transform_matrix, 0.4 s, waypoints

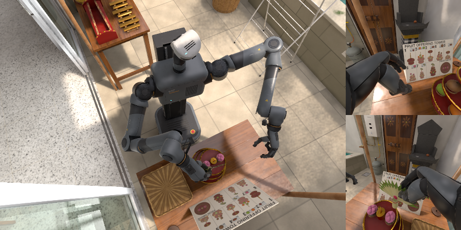R 573 -32 441, 2 56 -83, 98 16 13, 0, tips 17 39 123, 24 56 124, 6 52 124, -13 42 57. L 554 301 302, 14 -56 -82, -97 -24 0, 49, tips 17 -14 124, 27 -80 125, 6 -80 125, -13 -40 66. Base. Camera 616 -182 1335, -36 8 -93, 28 96 -3
right matrix: -0.204 0.979 0.023 0.573 0.815 0.157 0.558 -0.032 0.542 0.133 -0.830 0.441; gripper: 0.000; thumb: 0.017 0.039 0.123; index: 0.024 0.056 0.124; middle: 0.006 0.052 0.124; ring: -0.013 0.042 0.057
left matrix: 0.195 -0.971 0.140 0.554 -0.796 -0.240 -0.556 0.301 0.573 -0.003 -0.819 0.302; gripper: 0.049; thumb: 0.017 -0.014 0.124; index: 0.027 -0.080 0.125; middle: 0.006 -0.080 0.125; ring: -0.013 -0.040 0.066
base: 0.000 0.000 0.000

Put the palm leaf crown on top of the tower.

right matrix: -0.292 0.956 -0.035 0.540 0.786 0.261 0.561 0.014 0.545 0.137 -0.827 0.462; thumb: 0.019 0.053 0.118; index: 0.024 0.051 0.122; middle: 0.006 0.044 0.121; ring: -0.013 0.041 0.058
left matrix: 0.199 -0.970 0.141 0.553 -0.796 -0.244 -0.554 0.301 0.572 -0.002 -0.820 0.302; thumb: 0.016 -0.014 0.124; index: 0.026 -0.079 0.125
base: 0.000 0.000 -0.001
